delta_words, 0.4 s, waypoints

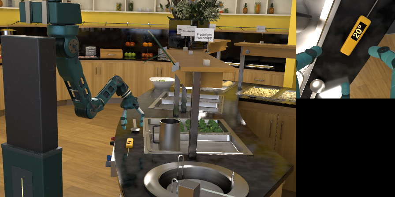R -82 565 1927, 5 100 0, -100 5 1, 99, tips 0 -59 153, 50 29 152, -50 29 153. Camera 1568, 1 21 98, 100 -3 0

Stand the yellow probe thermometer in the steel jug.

R left 7 down 37 near 17 tipleft 3 open 1t500501500i501501500m499501500
